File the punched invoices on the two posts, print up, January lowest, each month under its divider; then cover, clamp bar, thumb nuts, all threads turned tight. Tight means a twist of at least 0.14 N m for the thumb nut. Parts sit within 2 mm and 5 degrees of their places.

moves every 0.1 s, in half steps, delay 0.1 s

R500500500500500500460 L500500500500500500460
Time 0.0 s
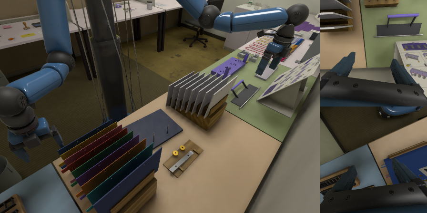C543 R408633329500600500584500554094e403590407 L626597422500600500584500554094e558554461

R502496501499502497460 L498498499498498499460
R504492501497504495460 L494496498494496500460
R507482504497508489500 L485494500485490500460
R515468507495514482460 L477490501477484501460
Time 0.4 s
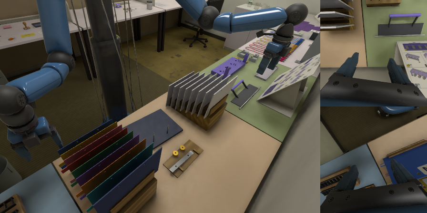C543 R409632329503600499585498553079e403590407 L625596422500600497582502557070e557555461

R518460510495518475460 L468486501472482504469
R517456512496518474463 L466482502470482503500
R518454510496518474500 L463480503469480505500
R520452508496520472500 L463478503469480507500
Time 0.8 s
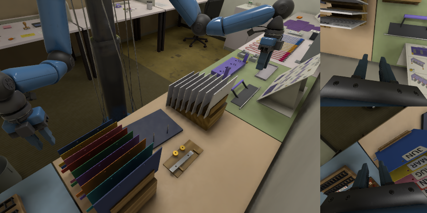C543 R414621331523597493590482540020e400591411 L617593422500596472572519567031e550568470

R520450508496520472500 L461476503470482508500
R520450508497518470500 L459474504470484509500
R520446508497518470500 L456472505471484512500
R520442510497518470500 L453470509471482512500
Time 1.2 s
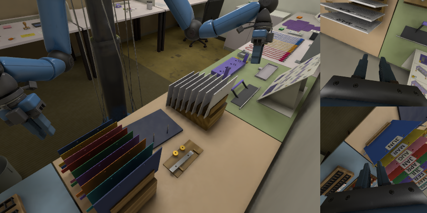C543 R418612333540591487589465529020e399592413 L609588423500589454562536569031e545574476

R519440512499518468500 L451466510472482514500
R519438514501518469500 L450464512474484515500
R519436514503516470500 L450464512474486515500
R519436514503516470500 L450462514476486518500
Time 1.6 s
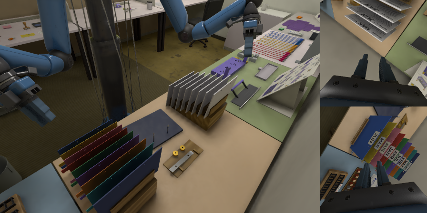C543 R422598336557579479582445516020e397592415 L598580425499577436549556567031e538581482

R517434514505516470500 L449460516478484518500
R517434514505516470500 L449462516478484518500
R515434513505516470500 L450462514478484518500
R515432513505516470500 L450462514478484518500
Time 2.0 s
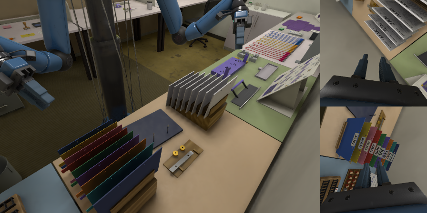C543 R426583339571565474569427504020e396593417 L587572428499565424532573561031e531586488

R515432513504516472500 L451462516476484516500
R515434513504518472500 L452462514476484516500
R517434514505518470500 L453462515476484516500
R515434513503518470500 L453462515476482516500
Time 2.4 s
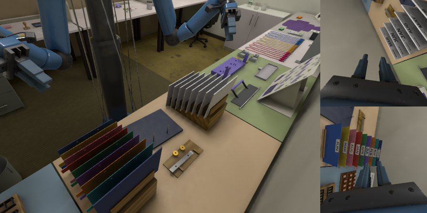C543 R429568342579550466551414493020e396593418 L576563431502550413515585550031e521590492

R513438512504516474500 L453462515479482514500
R511444512505514476500 L455464515481484515500
R506460506503510484500 L467472513486488512500
R503480503500504492500 L481484507491494508500
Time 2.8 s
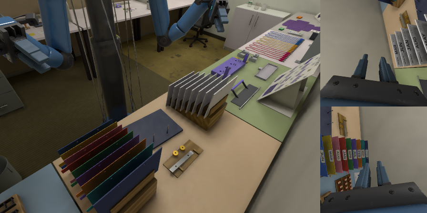C543 R432555344583536457533407485020e396594421 L566555435510537407499593537031e510594496

R502492501 L491494501495498503500
R503498499501500498500
L502500501500500500500
hold
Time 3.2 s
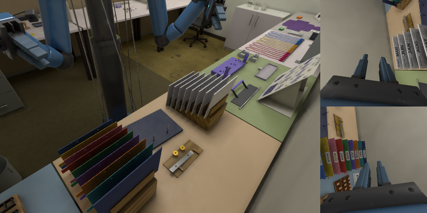C543 R432554344583534457530406484020e396594421 L564554435511534407496594534031e507595497

hold
B500496504
B500486515
B500473528
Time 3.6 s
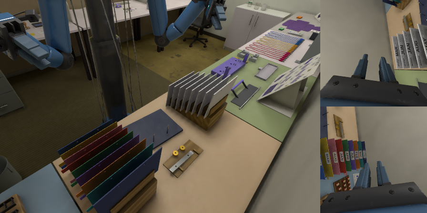C543 R433554344584534458530406485020e396594420 L565554436511534407496594534031e506594497

B501462538
B502457543
B502457544
B501462540
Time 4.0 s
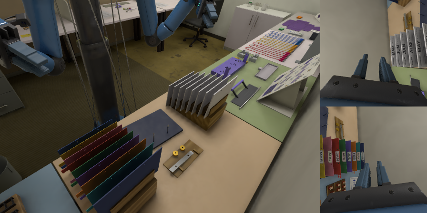C543 R436554335588534468532406488020e391594408 L555554442522534409492594533031e493594496

B501471531
B501484518
hold
hold
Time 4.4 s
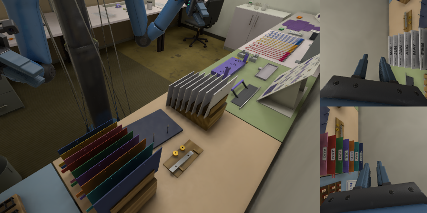C543 R438554327591534475532406491020e387594396 L549553444530534411490594533031e481594493

R504496508
hold
hold
hold
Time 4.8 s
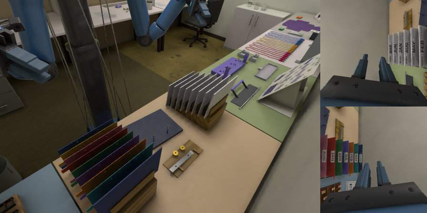C543 R440553330591534475533406491020e388594396 L551554446529534411489594532031e481594494

hold
hold
hold
hold
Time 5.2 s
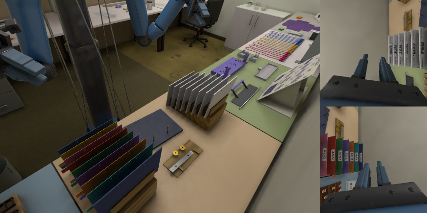C543 R439554328591534475533406491020e388594396 L550554445530534411490594533031e481594493

R499502502 L499502502
R498512499e500512500 L498510499e500512500
R497524497e501526498 L499522497e502526501
R499536497e501536498 L499536497e500536500
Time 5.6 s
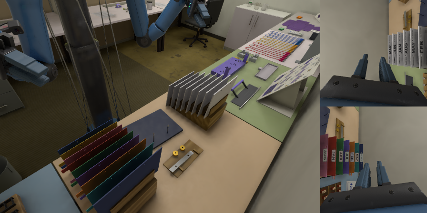C543 R439556329591534475533406491020e388595397 L550556446530534411490594532031e481595493

R502546501e501542504 L500546500e494542500
R502552501e501544511 L502552501e490544499
R499546502e501542504 L501546503e494542500
R499540502e500540500 L499540502e500540500
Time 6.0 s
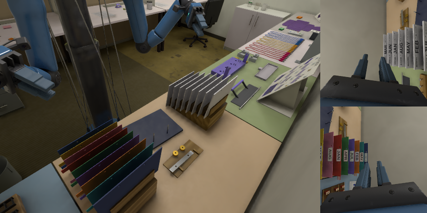C543 R439566329591534475533406491020e388604398 L550566445529534411489594532031e480604493

R500538500e501540498 L498538499e502540501
R500538500e501540498 L498538499e500540500
R500540500e501540498 L500540500e500540500
R500540500e500540500 L500542500e500540500
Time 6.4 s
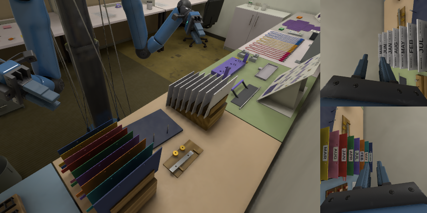C543 R439575329591534475533406491020e388613398 L550575445530534411490594532031e479613493

R500538500e501540498 L500538500e502540501
R500540500e500540500 L500538500e502540501
R500538500e500540500 L500538500e502540501
R500536500e499540497 L500538500e502540501
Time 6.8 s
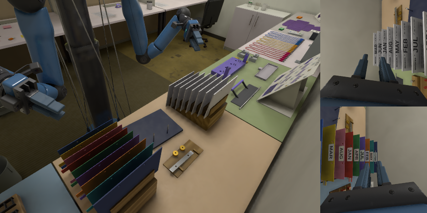C543 R439584329591534475533406491020e388622398 L550584445529534411490594532031e479622493

R500530500e499538491 L500530500e510538501
R500518500e499528489 L500518500e512528502
hold
hold
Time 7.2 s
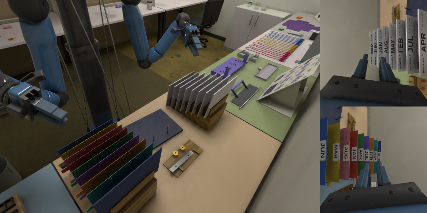C543 R439590329591534475533406491020e388629396 L550590445529534411489594533031e481630493

hold
L499500502
hold
R501500503 L498500499
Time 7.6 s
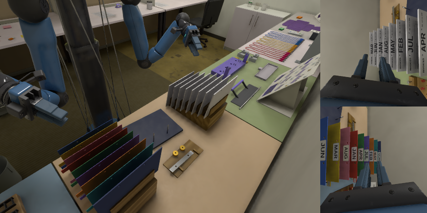C543 R439589329591534475533406491020e388629396 L550589445529534411490594532031e481630493

R508500509496496499500 L496502499498502499500
R519498520489490496500 L489504501494506500500
R536498538481484494500 L477504501490514499500
R552496554477480493500 L466506500488518498500
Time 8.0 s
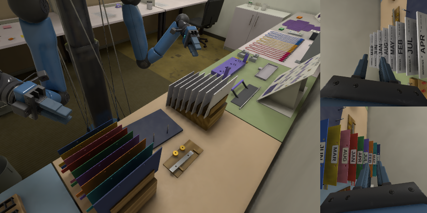C543 R442589332592531478531405498020e388630398 L548590445526531409491595530031e480630493

R566496558475478492500 L465508499485520500500
R571496554474476490500 L462510501485522500500
R575498548474476490500 L460510500484522499500
R579498548473476492500 L461510498484522499500
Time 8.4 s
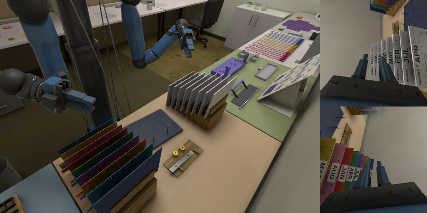C543 R457588344597521489523405521020e390631407 L540592445512521403496598520031e474631493

R579498548473476492500 L463508499485522500500
R578498545474476490500 L462508501485522500500
R580498546474476490500 L461510503485522500500
R579496548473476492500 L463510503485522500500
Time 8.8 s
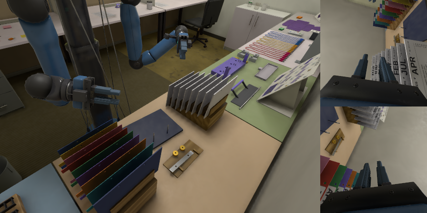C543 R475588355599514503511411543020e391631409 L531594445496509400499600509031e468632493

R579496548473476492500 L468506501488518498500
R578498545473476492500 L475506501490514499500
R578500545471476491500 L487504500
R578500547471476491500 L496500501
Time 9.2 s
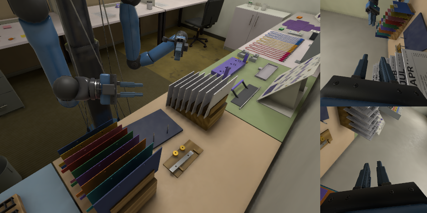C543 R492588366598510519496421562020e396631406 L525595446484500401500600500031e465632492

R578498547473476492500 L498500499500502500500
R578500545473476492500 L500500500
R578502545473476492500
R578506545473476492500
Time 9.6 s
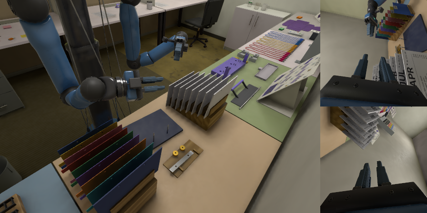C543 R509588376593509535478437574020e405629401 L525595445483500402500600500031e465632492

R578516545473476492500
R578526545473476492500
R576534545473476492500
R571540541473476492500
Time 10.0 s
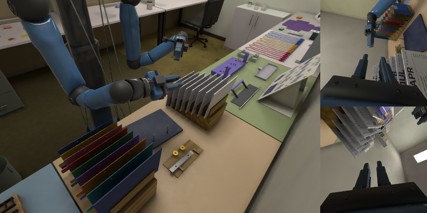C543 R526592387586511550460455580020e416625397 L525595445483500402500600500031e465632492

R562544530473476492500
R548544515473476492500
R532542497473476492500
R519542487473478492500
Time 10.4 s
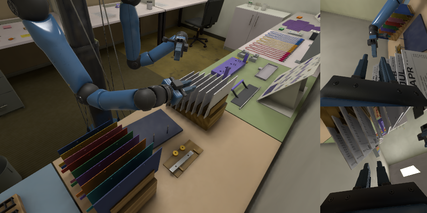C543 R539602393576517562442474578020e427620394 L525595446483500402500600500031e465632492

R514540483473478492500
R513534485477480493500
R507522492483486495500
R503512497490494497500
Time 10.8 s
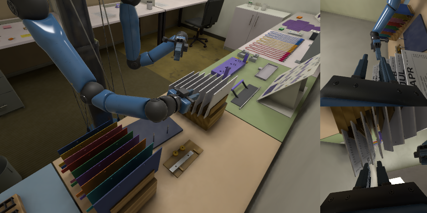C543 R542610389567524570429492570020e435614388 L525595445483500402500600500031e465632492

hold
hold
hold
hold
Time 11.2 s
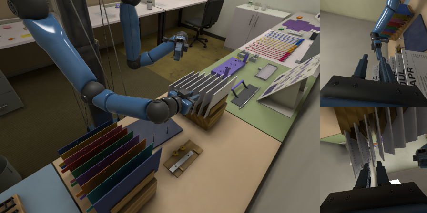C543 R542611389566525570428494569020e436613388 L525595446483500402500600500031e465632492

R508502507
R517506518499498502500
R533514535
R546518548
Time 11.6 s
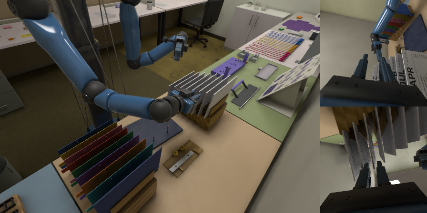C543 R545612392566526571428494569020e437612388 L525595445483500402500600500031e465632492

R539514542
R523508526
R507504511
hold
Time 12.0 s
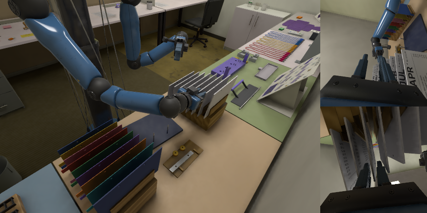C543 R552615400565526571428494569020e442610391 L525595446483500402500600500031e465632492

hold
R500500500500502500480
hold
hold
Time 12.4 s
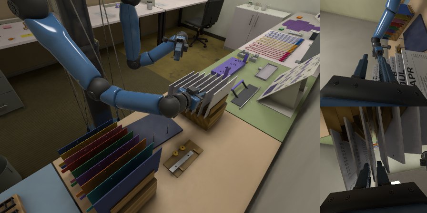C543 R552615400566526570428494570020e442610391 L525595445483500402500600500031e465632492

hold
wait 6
R498498499
hold
hold
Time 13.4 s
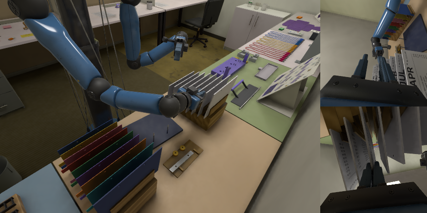C543 R552615400566526570428494570008e441611392 L525595445483500402500600500031e465632492

hold
R499488497
R497474495
R495446490
R493418487
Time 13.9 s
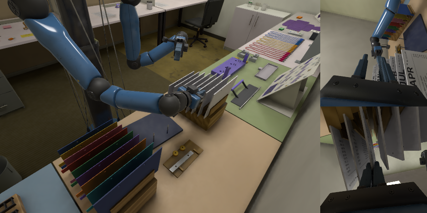C543 R552612399566526570428494570008e442610391 L525595445483500402500600500031e465632492

R492402485501498498500
R492398485
R490404484502500501500
R486414483505502504500
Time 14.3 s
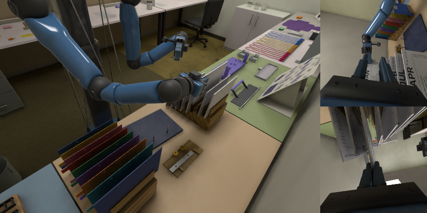C543 R550593396566526571428494569008e445606388 L525595445483500402500600500031e465632492

R478442483512502510500
R468470482520502517500
R458488479525502520500
R455496478529504522500
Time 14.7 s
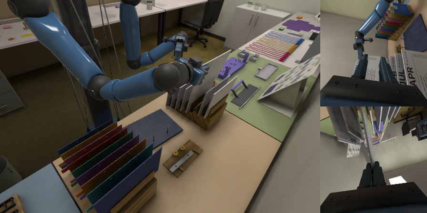C543 R546579392565526572430482569008e446603384 L525595446483500402500600500031e465632492

R453498477528504523500
R453500477528502523500
R455502478528502523500
R455504478528504523500 L499500497498500499500
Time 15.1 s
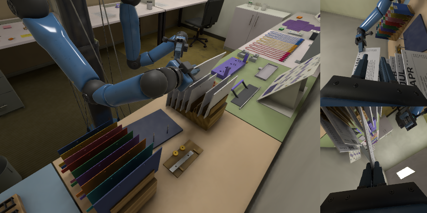C543 R535579386563522575438456565008e441606381 L525595445483500402500600500031e465632492

R455508478528504523500 L494504486493500496500
R453512477528504523500 L489508467487500494500
R453514477528502525500 L483512447478500489500
R455512476526502523500 L480516431471498485500
